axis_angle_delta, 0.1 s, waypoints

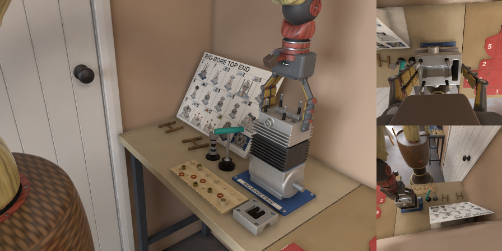R 683 -260 221, 0 -1 -100, -30 -95 1, 108. Base. Camera -58 -507 562, 71 54 -44, 61 -79 0

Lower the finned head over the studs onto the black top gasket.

position: 0.0 0.0 -0.1; rotation: 0.85 0.51 0.09 0.6; gripper: 12.1
base: 0.0 0.0 0.0
